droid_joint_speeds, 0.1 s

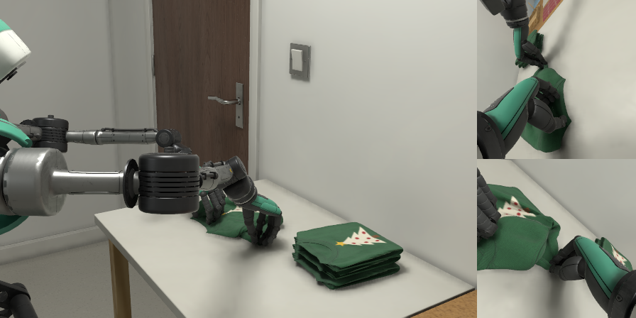R joints 104 38 -107 87 62 -47 59, 651 -130 16, 1 6 -100, 99 10 2, 0, tips 16 39 125, 22 52 126, 3 49 125, -13 47 122, -28 49 109. L joints 77 34 -70 83 84 -57 -37, 599 48 16, 16 2 -99, -25 97 -2, 40, tips 15 -19 124, 21 -74 125, 4 -75 125, -12 -75 122, -27 -77 109. Torso joints 185. Base. Camera -24 -1119 593, 51 81 -30, 85 -53 1

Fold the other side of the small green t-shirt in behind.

[0.00, 0.00, 0.00, 0.00, 0.00, 0.00, 0.00, 1.00, 0.000, 0.000, 0.000, 0.000, 0.000, 0.000, 0.000, 0.000, 0.000, 0.000, 0.000, 0.000, 0.000, 0.000, 0.000, 0.00, 0.00, 0.00, 0.00, 0.00, 0.00, 0.00, 0.58, -0.001, -0.011, -0.005, 0.000, 0.000, 0.000, 0.000, 0.012, 0.000, -0.002, 0.012, 0.002, 0.000, 0.000, 0.000, 0.000, 0.000, 0.000, 0.00]
